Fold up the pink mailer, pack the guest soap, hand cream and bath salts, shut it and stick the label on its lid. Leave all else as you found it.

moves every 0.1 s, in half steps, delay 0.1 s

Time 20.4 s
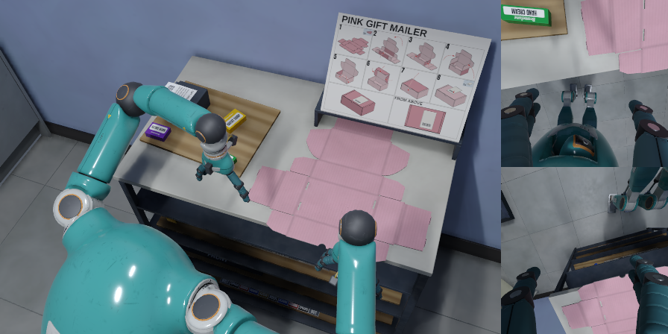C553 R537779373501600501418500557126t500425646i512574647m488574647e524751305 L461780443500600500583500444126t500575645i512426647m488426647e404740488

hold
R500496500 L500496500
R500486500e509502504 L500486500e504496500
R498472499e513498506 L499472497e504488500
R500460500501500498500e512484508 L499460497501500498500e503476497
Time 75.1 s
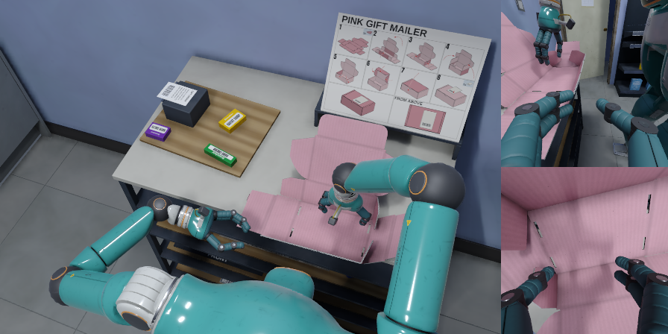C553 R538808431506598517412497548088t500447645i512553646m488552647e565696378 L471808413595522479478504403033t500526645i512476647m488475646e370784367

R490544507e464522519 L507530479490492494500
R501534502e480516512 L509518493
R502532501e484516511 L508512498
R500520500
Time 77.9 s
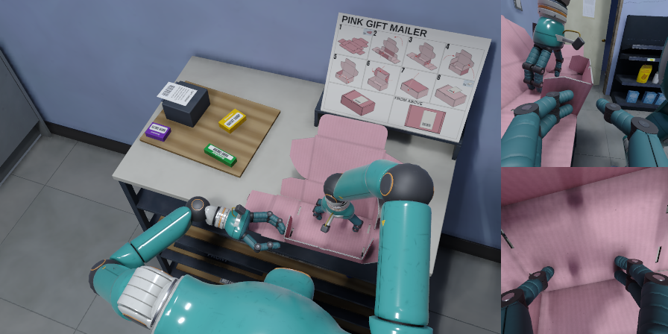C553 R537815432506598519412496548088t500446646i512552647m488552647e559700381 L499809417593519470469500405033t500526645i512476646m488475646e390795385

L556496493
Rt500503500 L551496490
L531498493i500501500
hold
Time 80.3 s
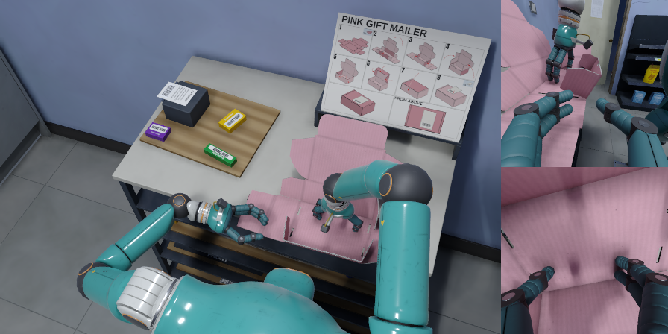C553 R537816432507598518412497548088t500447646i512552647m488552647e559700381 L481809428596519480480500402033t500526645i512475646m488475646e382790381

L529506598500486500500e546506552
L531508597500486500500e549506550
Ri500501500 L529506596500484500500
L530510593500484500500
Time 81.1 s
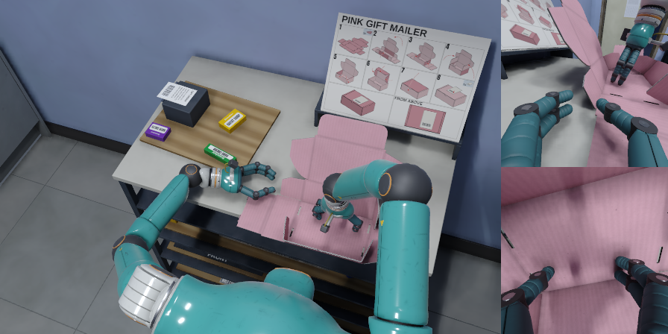C553 R537816432507598518412497548088t500447646i512553646m488552647e558700381 L493811470598519501501500400033t500526646i512475646m488475646e407790404

Rt500504500 L549506540501494502500
L558502492501504502500e526498511
R499518498 L535502461499510502500
L505500453500514500500
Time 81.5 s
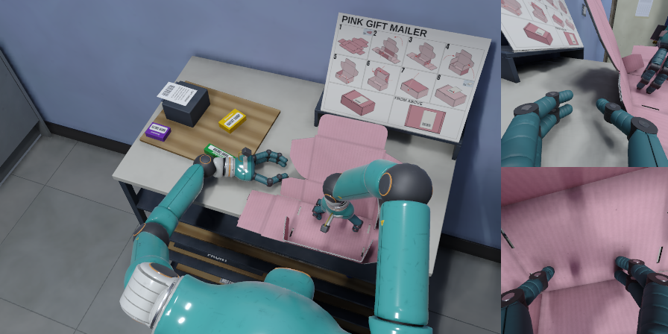C553 R537816432507598518412497548088t500447645i512553646m488552647e558700381 L503811476598519502502500400033t500526645i512475646m488475646e414789407

L494502450500520500500
L501498452500524500500
Ri500500502 L516494460500528500500
L530492467500528500500
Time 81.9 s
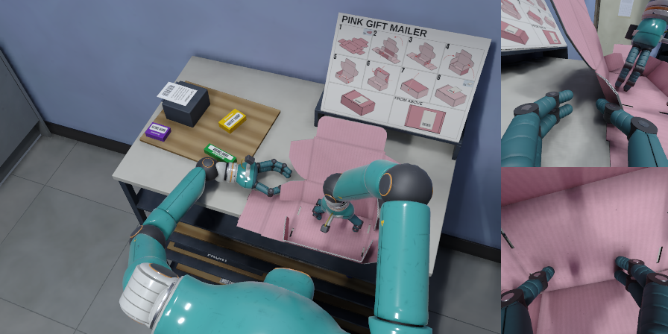C553 R537816432506598518412497548088t500447645i512553646m488552647e559700381 L503811464597519487487500401033t500525645i512475646m488475646e414789407

L542494474498522501500
L550498478498514501500
L553496475500506500500t500502500
L553496473
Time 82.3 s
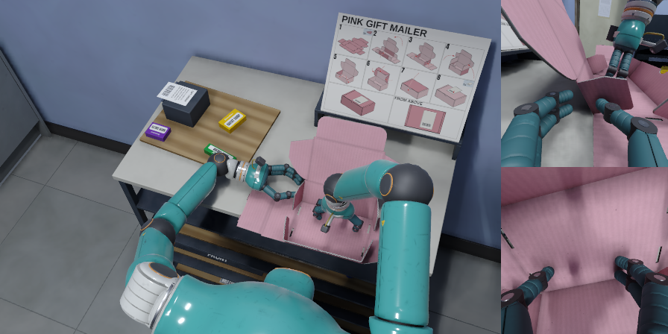C553 R537816432506598519412496548088t500447645i512552647m488552647e559700381 L513810458594519473472500404032t500525645i512475646m488475646e421789410

Rt500504501i500500501 L551496475e510506497
L548498478
L530498488t500500501
Ri500500501m500504499 L515500496t500498500i500502500m500502500
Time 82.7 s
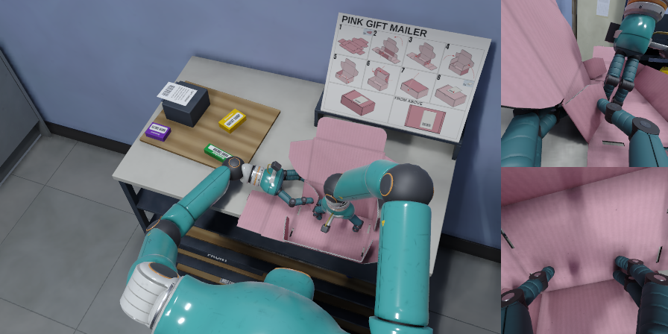C553 R537816432506598518412497548086t500447645i512553647m488547647e559700381 L522809452594519473472500404035t500527645i512474647m488475646e423790409

Ri500499500m500506499 Lt500495499i500505499m500504499
Rm500508499 Lt500494499i500506499
Rt500502501i500499500m500509499 Lt500494498i500507498m500504499
Lt500495499i500506499
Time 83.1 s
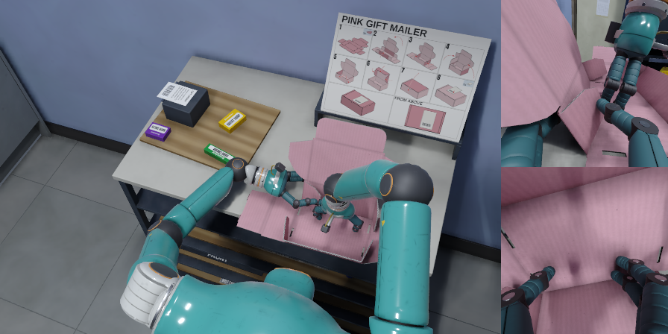C553 R537816432507598518412497548085t500448646i512553646m488547647e559700381 L523809452594519473472500404031t500525645i512475647m488478646e423790409

Rm500510499 Lt500497499i500505499m500501500
Ri500498501m500511498 Lt500498500i500504500m500499501
Rt500501500m500512498 L495500505t500499500i500503500m500498501
Ri500497501m500513498 L464502519t500500501i500502500m500498501
Rm500513497 L429504535m500498500
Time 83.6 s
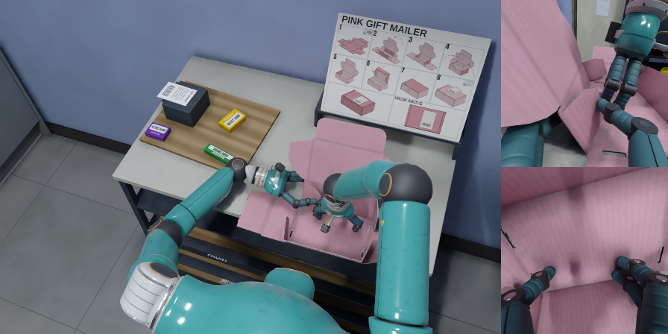C553 R537816432507598518412497548086t500448646i512554646m488549647e558700381 L522808453594519473472500404031t500525645i512474647m488479646e422790409

Rt500499500i500496501m500513497 L408506542t500501500i500501499m500497500
L408506541t500501500
Ri500495501m500513498 L408506534
Rt500498501 L410504521501502502500
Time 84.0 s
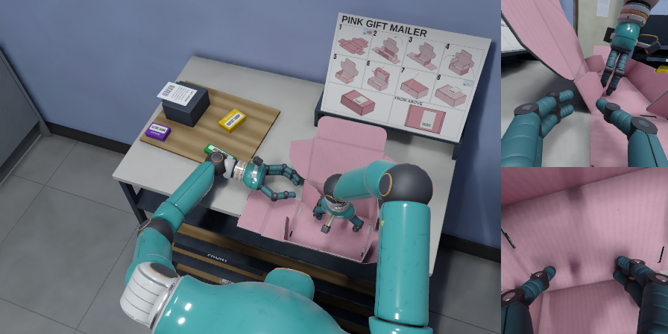C553 R538816432507598519412497548086t500449645i512554647m488550646e558700381 L503809461594519473473500404033t500526645i512476646m488476646e415787410

Rm500513498 L432506480501504504500e443494483
Ri500494501m500513498 L456510438502508508500
Rt500497500i500495500 L468514416503510510500
Ri500495500m500513498 L475510418503508510500
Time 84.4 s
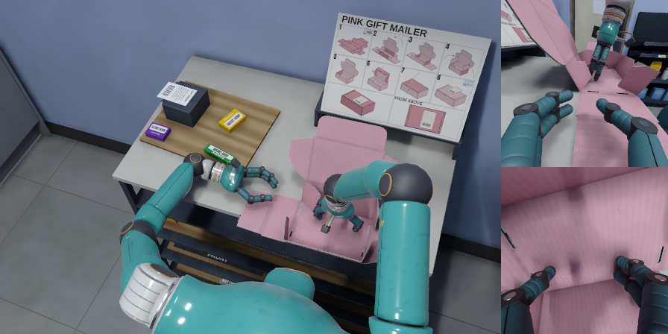C553 R538815432507598519412497548086t500449646i512553647m488551647e558700381 L489811453592524470469501405033t500526646i512475646m488476646e401787403

Rt500496500i500495500m500513498 L485508448502506506500
Rt500496500
Ri500497500m500513498
Rt500495499i500498500
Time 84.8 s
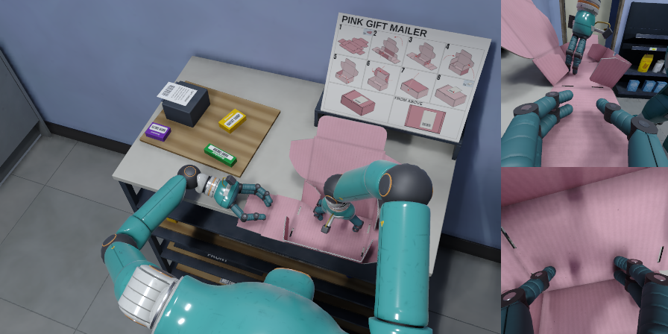C553 R538815432507598519412497548085t500449646i512551647m488552647e558700381 L486812443590528467466501406033t500526646i512475646m488476646e396787399

Li500499500m500499500
Ri500499500 Lt500512503i500488503m500488503
Rt500494500 Lt500540501i500462502m500462502
Lt500560490i500438491m500438491
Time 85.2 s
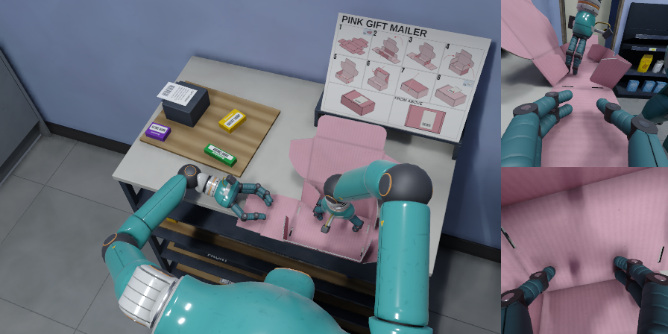C553 R537816432506598519412496548087t500448645i512551646m488553647e558700381 L487812443590528467466500406047t500533648i512469648m488469648e396787399

Ri500499501 Lt500558481i500440482m500440482
Ri500500501 Lt500539480i500463484m500463484
Rt500496501m500510498 Lt500520486i500479486m500479486
Rt500497501m500509498
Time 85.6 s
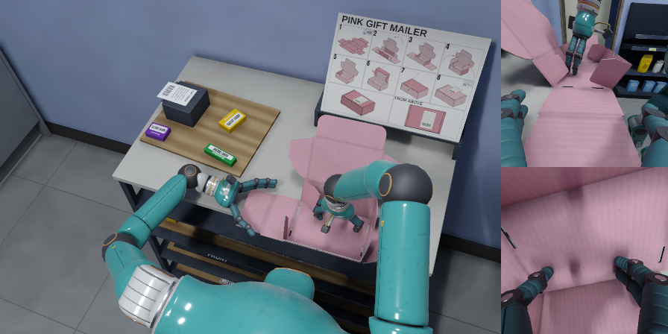C553 R537816432506598519412496548091t500445645i512551647m488555647e558700381 L487812443590527467466501406126t500596631i512405635m488406635e396787399

Rt500498501m500508498
hold
R498516499t500503500i500498500m500501500 L506502500t500501499
R498510499t500508500i500496500m500496500 L520504497
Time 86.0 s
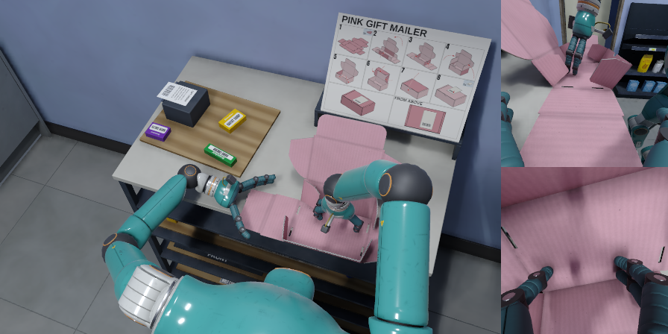C553 R537815432507598519412497548091t500445646i512551647m488554647e558700381 L487812443590527467466500406126t500602626i512398629m488398629e396787399

R498504499t500509500i500495500m500495500 L531504493
R498498499 L535504492
R501494498t500504500i500498500 L542506488
R511492495t500495500i500504500m500502500 L558508484
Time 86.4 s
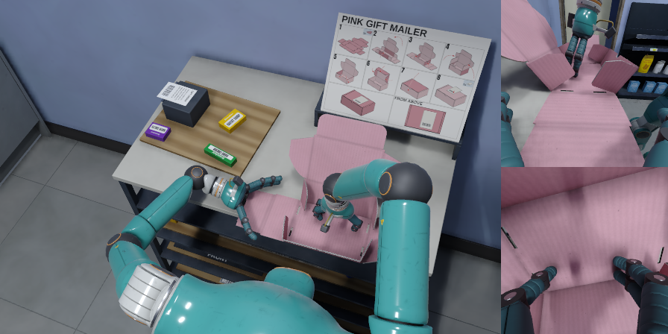C553 R537815432507598518412497548079t500453646i512548647m488550647e558699381 L493813442590527467466500406126t500602626i512398629m488398629e399789400

R517496493 L558510484e526508509
L533506491e512502507
L512504497
R498504501 L513502496
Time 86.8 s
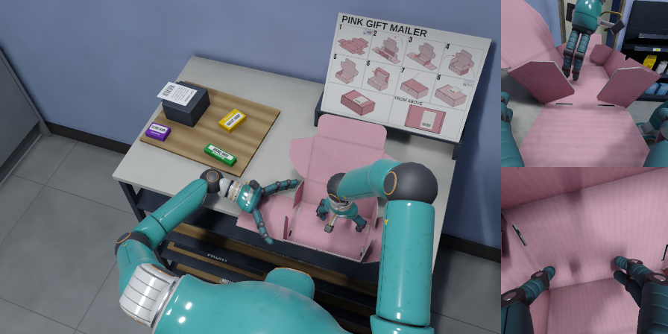C553 R540814431507598518412497548087t500447646i512552647m488552647e560698380 L503814439590528467465500406126t500602626i512398629m488398629e403791401

R498510501 L523504492
R498516501 L528504488
R498516501 L526502489
R496516501 L526502489
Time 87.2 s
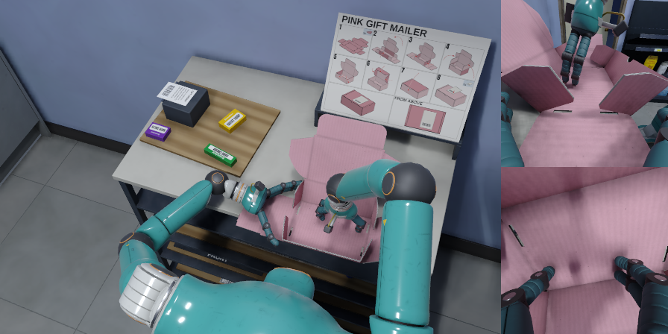C553 R539816431507598518412497548087t500447646i512551646m488552647e559699380 L508814437590527467466500406126t500602626i512398629m488398629e406792401

R496518499 L523502492
R498518499
Ri500503501
Rt500502500i500504501
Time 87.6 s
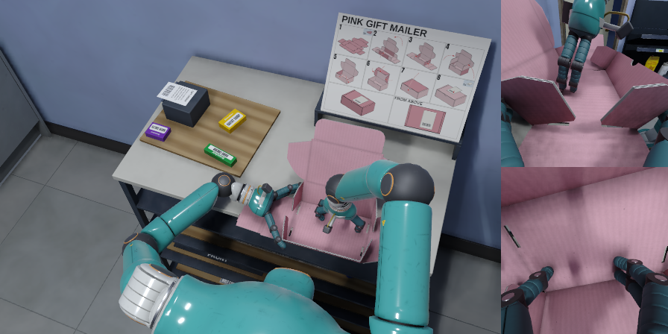C553 R539816432506598518412497548088t500445645i512550646m488552647e559700381 L511814436591527467466500406126t500602626i512397628m488398629e407792401

hold
R499518498i500505501 Lt500493506m500508505
Rt500503500 L500502500t500488510m500513508
Ri500506501 L498500499t500488510m500513508
L498500499t500502498m500511507
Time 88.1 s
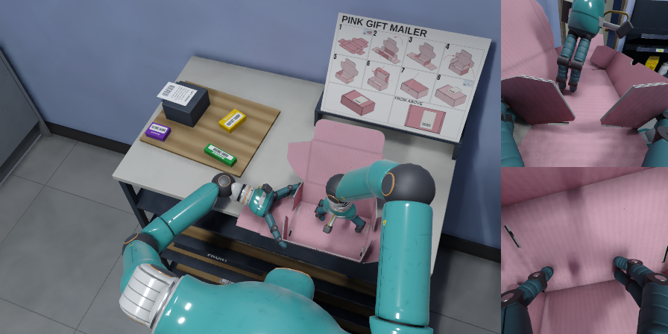C553 R539816431506598518412497548088t500445645i512550646m488552647e560700381 L511814436590527467466500406126t500596631i512397628m488407635e407792401

Rt500503501i500506501 L498500501t500496502i500506505m500501501
R498514499t500503501i500506501 L498500501t500488506i500512509m500506503
R498512499i500507501 Lt500477512i500516511m500513506
Rt500503501 L498500501m500514507
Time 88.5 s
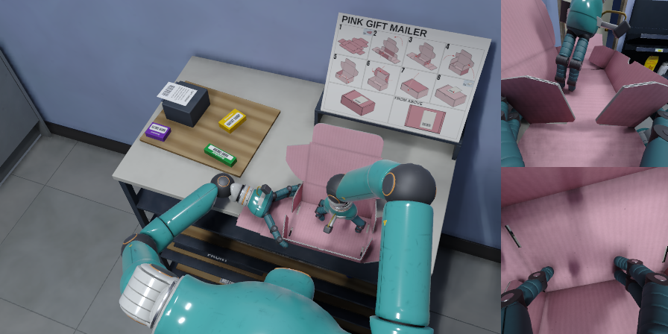C553 R539816431506598518412497548088t500446645i512551647m488552647e560700381 L510814435590527467466500406126t500589635i512403633m488412638e406792401

Lt500483508i500512507m500517507
Rt500503500i500508500 L502502501t500483507i500514505m500521508
Lt500484507m500522508
Rt500503500 Li500506502
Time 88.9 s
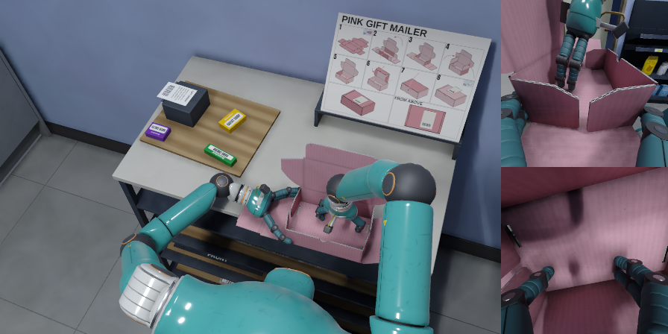C553 R539815431506598518412497548087t500447646i512551647m488552647e560700381 L510814436590527467465500406126t500578642i512418641m488420641e406792401

R498508499 Li500501500m500520507
R496498499i500509500 Lt500486505
R496488501 Lt500488505i500499500m500516507
R500478500t500501500i500499500 Lt500492504i500497499m500513506
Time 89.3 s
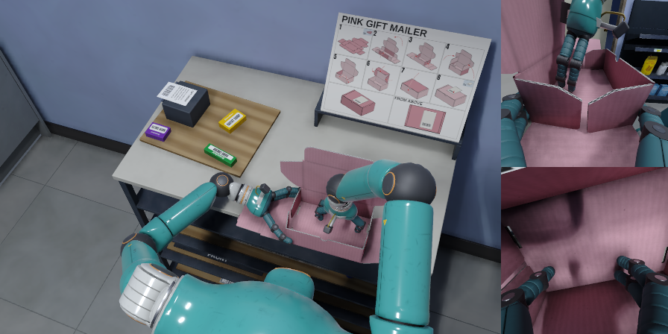C553 R538815431506598518412497548089t500449646i512558647m488552647e559699380 L510814436590527467465500406126t500578642i512419640m488420642e406792401

R502480499t500498500i500495500 Lt500495502i500495497m500512505
R500490500i500494500 Lt500501500i500501501m500508504
Lt500502499i500499500m500505503
Lt500502499i500499500m500504502
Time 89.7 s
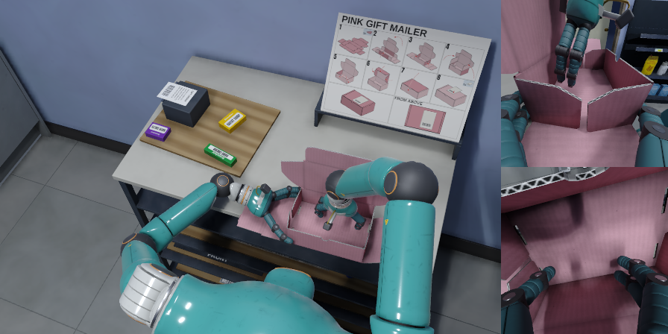C553 R539811431507598518412497548088t500447646i512554647m488552647e560697379 L510813436590527467466501406126t500580642i512416639m488420642e406792401

Lt500501500i500497499m500502501
Lt500501499i500497498m500501500
hold
R499504498 Lm500501501
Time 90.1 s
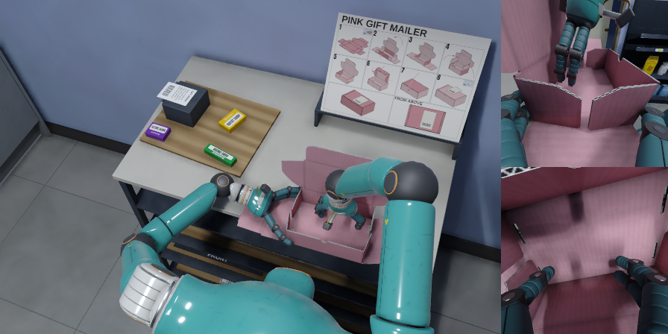C553 R538811431507598518412497548088t500447646i512553647m488552647e560697379 L510814436590527467466501406126t500584640i512413638m488418641e406792401

Lt500498501i500501500m500504502
Lt500495503i500504503m500508504
Lt500490505i500509504m500514505
Lt500489506i500510505m500515506
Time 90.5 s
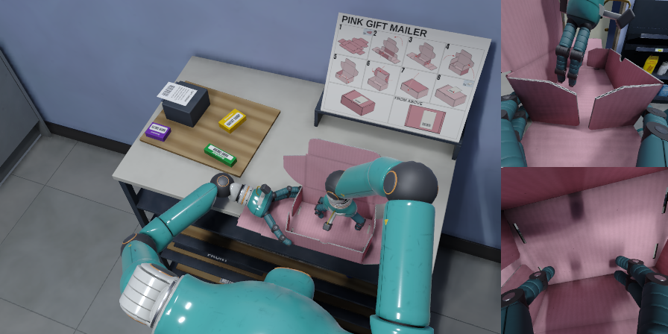C553 R538812431507598518412497548088t500447646i512553647m488552647e560697379 L510814436590527467466501406126t500584640i512414638m488418641e406792401

Lt500491504i500508504m500512505
Lt500493503i500503502
Lt500495502m500507503
Rm500499500 Lt500497502i500499500m500505503
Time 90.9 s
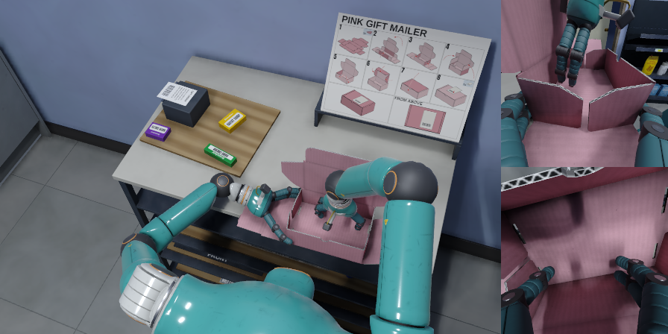C553 R538812431507598518412497548088t500447646i512553647m488552647e560697379 L510814436590527467466501406126t500581641i512420641m488421643e406792401

R502470491501500502500t500508500i500492500m500491500 Lt500498501m500503501
R504420478501498504500t500511500i500489500m500488500 Lt500499500i500501500m500501500
R523398462506498515500t500510500i500489500m500488500 Lt500500499i500500499m500500499
R552408448513498530500t500506500i500489500m500488500
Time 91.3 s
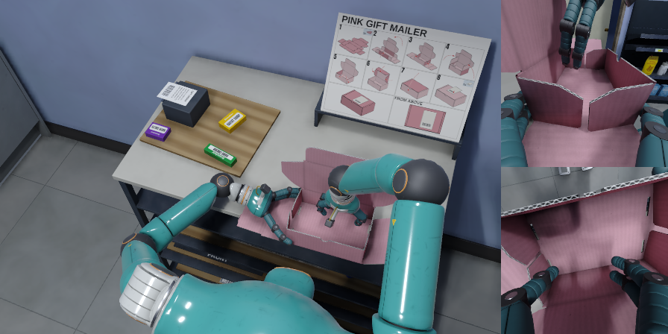C553 R540797427502598521412492547069t500456646i512544647m488542647e567685371 L510814436590527467466501406126t500582640i512419641m488420642e406792401

R569424443515496537500t500504500i500489500m500488500
R572436445515496537500t500504500i500488500m500488500 Lt500499501
R573450448515498537500t500510500i500488500m500494500 Lt500503499i500494498m500496499
R578470453515498539500t500512500i500494500m500495500 Lt500499501i500497499m500499500
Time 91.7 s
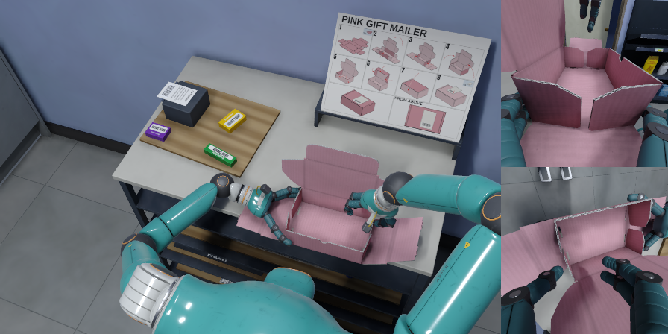C553 R555782415474591532417462542050t500462646i512530647m488529647e600683344 L510814436590527467466500406126t500585639i512417640m488418641e406792401

R583488456516496541500t500512500i500494500m500496500 Lt500494503i500502501m500503501
R591498456518496543500t500506499i500493499m500492499 Lt500495502i500504502m500503501
R600502455519498545500t500503500i500498500m500498500 Lt500496502m500502501
R605502452519496545500 Li500504502
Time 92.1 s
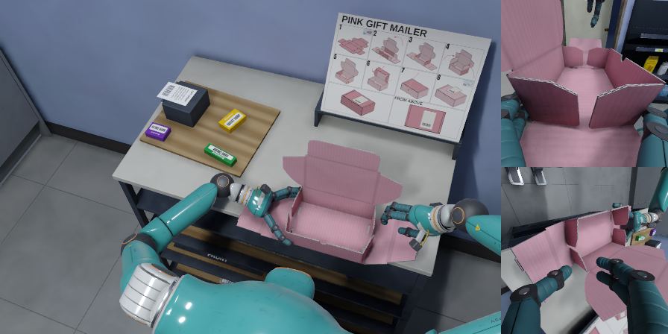C553 R575780406447573542434433534033t500473645i512524647m488523646e623706315 L510814436590528467466500406126t500584639i512415639m488417640e406792401

R604504450521496546500t500501500i500501500 Lt500494504i500507504m500505503
R595512453524496547500
R568540460521496544500 Lt500495503i500504503m500504502
R534568467519498538500 Lt500497502i500502502m500501501
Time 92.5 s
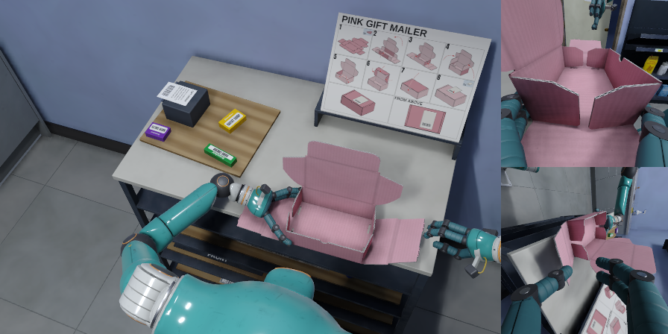C553 R594783396425544550461410519033t500474645i512525647m488525647e626719303 L510814436590527467466500406126t500584640i512416640m488418642e406792401

R505586474515498531500 Lt500499501i500501501m500499500
R490590478511498524500e507566540 Lt500499500i500501500
R484592480510498522500e504572543 Lt500500499m500499499
R484592480510498522500 Li500501500
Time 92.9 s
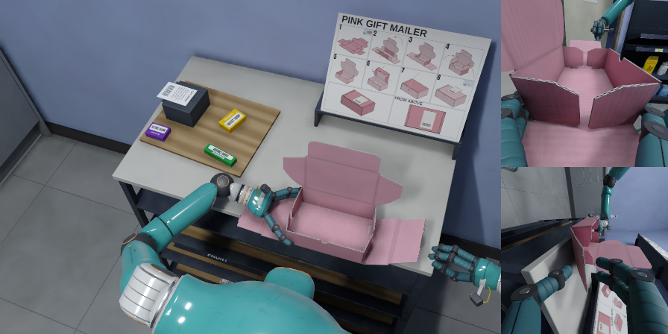C553 R594801391417521552481402509033t500474645i512524647m488525647e628734311 L510814436590527467466500406126t500584640i512415640m488417641e406792401

R484594480508498523500 Li500499500
R487576485509498518500 Li500501500
R491544490505500511500 Lt500497502i500503502m500502501
Li500505503m500503502
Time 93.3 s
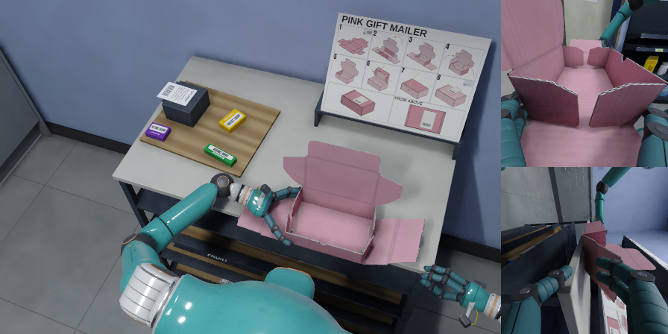C553 R591816387415507552494400503033t500474645i512524647m488525647e626751316 L510814436590528467466500406126t500585639i512414639m488416640e406792401

Lt500495503i500505503m500504502
Lt500497502i500503502m500502501
R500502500 Lt500498501i500502501m500501500
Lt500499500i500501500m500499499
L499500498t500499500i500501500
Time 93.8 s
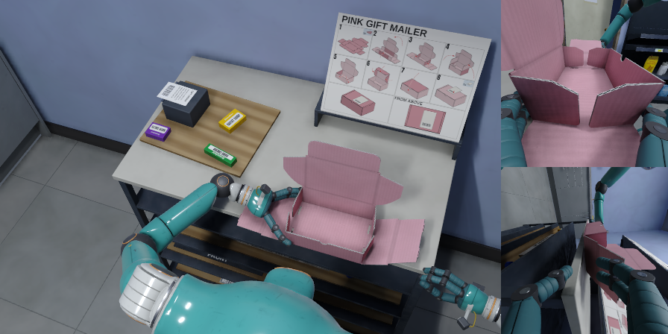C553 R591817387415507552494400503033t500474645i512524647m488525647e626751316 L510814436590527467466500406126t500585639i512415640m488417641e406792401

L499500496i500501500m500499500
Lt500499501i500502501m500501501
Lt500496503i500505503m500504502
Lt500495503
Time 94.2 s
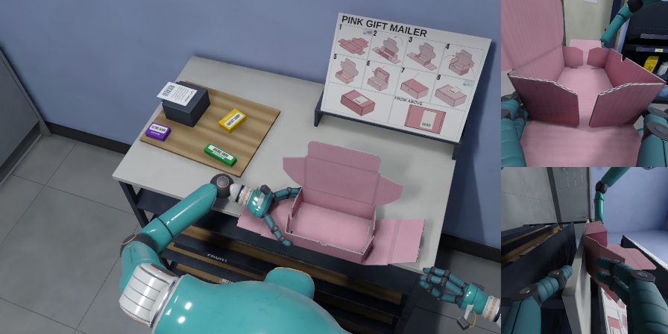C553 R591817387415507552494400504033t500474645i512524647m488525647e626751316 L510814435590527467466500406126t500585639i512415639m488417641e406792401

Lt500497502i500503502m500502501
R477502515500498500500 Lt500499501i500501501m500499500
R443504535500496500500 Lt500499500i500501500
R437484541501486502500 Lt500499500i500501500
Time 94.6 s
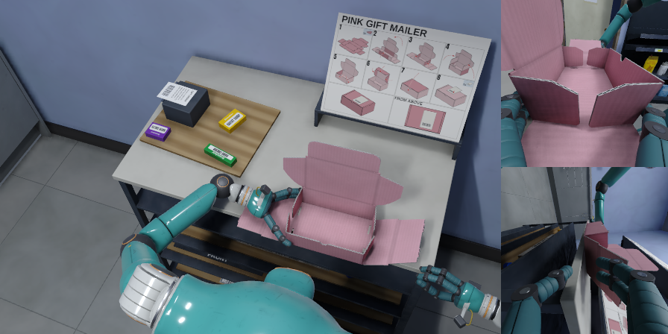C553 R585817391414507551494400503033t500474645i512524647m488525647e626752318 L510814435590527467466500406126t500585640i512414639m488416641e406792401

R451454532501476504500 Lt500500499
R459438532501472504500e495470547 Li500499500
R461438538501472502500 Li500500501
R465448551499482498500 Lt500497502i500503502m500501500
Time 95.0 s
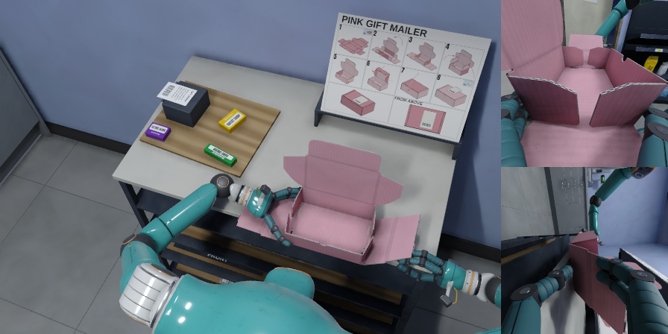C553 R575805398406505533496400502033t500474645i512524647m488525647e624747328 L510814435590527467466500406126t500586638i512412638m488416641e406792401

R463462562499494496500 Lt500495503i500507503m500503501
R457472560496502487500 Lm500502501
R447478554492508477500 Li500505502
R447484540488510466500 Lt500497502i500501501
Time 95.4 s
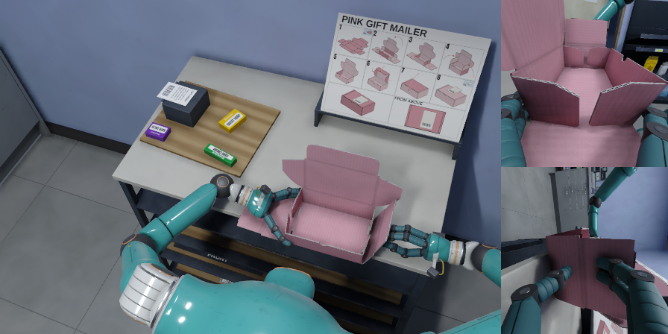C553 R565798411407515533486401505033t500474645i512524647m488525647e623741335 L510814435590527467466500406126t500585639i512416640m488416641e406792401

R455494523483504455500
R468498513482502449500i500501500 Lt500499501m500501500
R480500510482502449500e476404534 Li500501500
R483502507480500452500 Lt500500501m500501500
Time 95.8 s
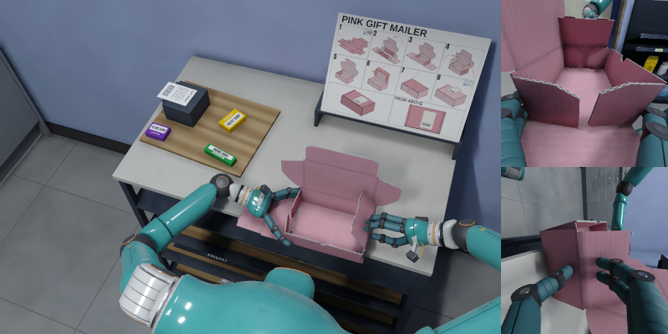C553 R558798415419550531453414518033t500474645i512525646m488525647e620722339 L510814435590527467466500406126t500585639i512415639m488416640e406792401

R483502507480500450500 Lt500499500i500499500m500500501
R489502505485500463500 Lt500499500
Lm500501501
Lt500501500i500501500m500501500
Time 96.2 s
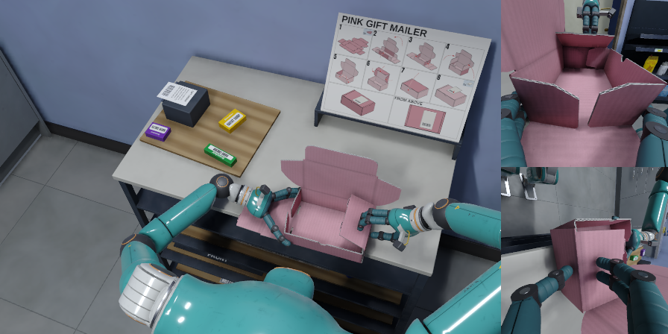C553 R556799416435572525433430525034t500474645i512525646m488525647e613708347 L510814435590527467466500406126t500585639i512413639m488414640e406792401

hold
hold
hold
R495504504493500483500 Lt500499500
R491506507486500466500m500498500
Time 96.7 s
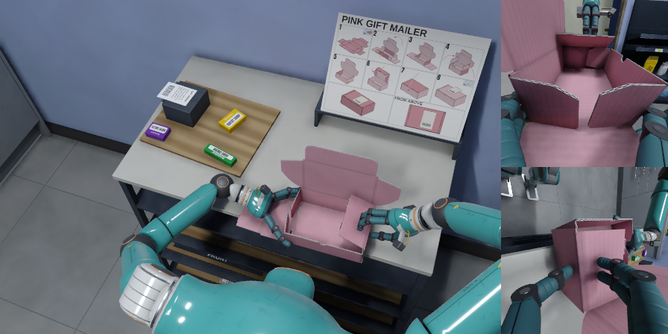C553 R556799415436573525432431526035t500474645i512526647m488526647e610705349 L510814435590527467466500406126t500586639i512413638m488414640e406793401

R488506510485498461500i500499501e424436555
R490508509483498461500i500499501e421446551 Lm500502501
R493510506483500461500m500499500e415452551 Lt500498501i500501501m500503502
R493512504485500461500i500499500e410460550 Lt500497502i500502501
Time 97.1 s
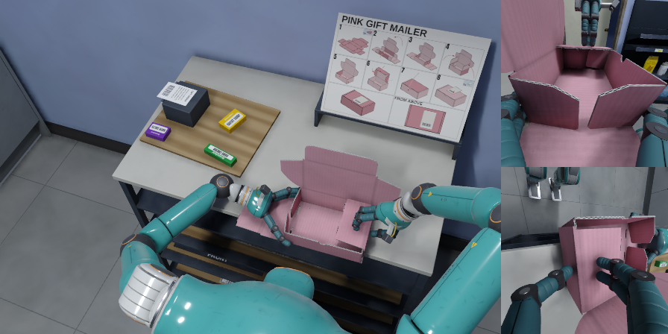C553 R554800417459590515416456531033t500474645i512525647m488524647e593692360 L510814435590527467466500406126t500586639i512413638m488415640e406792401

R493514504485500461500e408470549 Lm500504502
R495520504483500461500e407484547 Lm500503501
R496530501485500463500e414500547 Lt500499500i500501500
R498536501487500468500e426512541 Lt500499500m500501501
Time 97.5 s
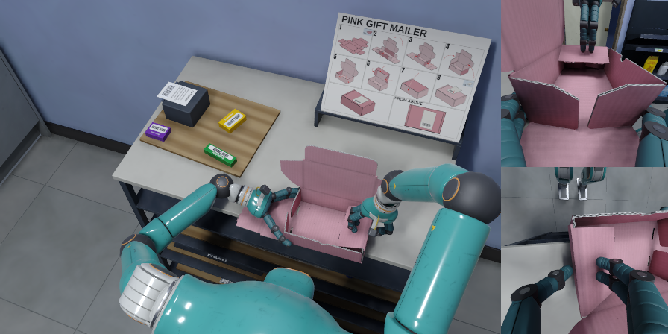C553 R553803418486599506407484534033t500474645i512525647m488524646e575688369 L510814435590527467466500406126t500585640i512414639m488416640e406792401

R503548497490502478500m500501500e454528538 Lt500501500i500499500
R503546497494500487500e480532526 Lt500499501i500501501m500503502
R503544495496500493500e498534521 Lt500497502i500502502m500504502
R503534497i500499499m500499500e502526514
